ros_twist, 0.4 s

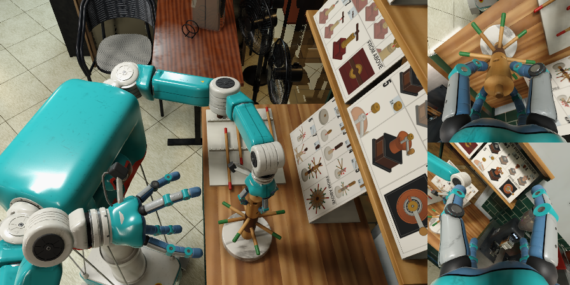R 422 -203 1489, 78 58 -24, 58 -81 -8, 126, tips 0 -73 123, 72 0 123, 0 72 123, -72 0 123. L 528 71 1125, -1 0 -100, -59 81 1, 53, tips 0 34 123, 33 0 123, 0 -33 123, -33 0 123. Base. Camera 543 -461 2054, -17 59 -79, 95 31 2

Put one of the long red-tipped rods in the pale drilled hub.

right_twist: {linear: {x: 0.000, y: 0.000, z: 0.000}, angular: {x: 0.00, y: 0.00, z: 0.00}}
right_gripper: {position: 0.126}
right_thumb: {thumb_x: 0.000, thumb_y: 0.000, thumb_z: 0.000}
right_index: {index_x: 0.000, index_y: 0.000, index_z: 0.000}
right_middle: {middle_x: 0.000, middle_y: 0.000, middle_z: 0.000}
right_ring: {ring_x: 0.000, ring_y: 0.000, ring_z: 0.000}
left_twist: {linear: {x: -0.002, y: 0.004, z: 0.078}, angular: {x: 0.00, y: 0.00, z: 0.00}}
left_gripper: {position: 0.054}
left_thumb: {thumb_x: 0.000, thumb_y: 0.000, thumb_z: 0.000}
left_index: {index_x: 0.000, index_y: 0.000, index_z: 0.000}
left_middle: {middle_x: 0.000, middle_y: 0.000, middle_z: 0.000}
left_ring: {ring_x: 0.000, ring_y: 0.000, ring_z: 0.000}
cmd_vel: {linear: {x: 0.000, y: 0.000}, angular: {z: 0.000}}
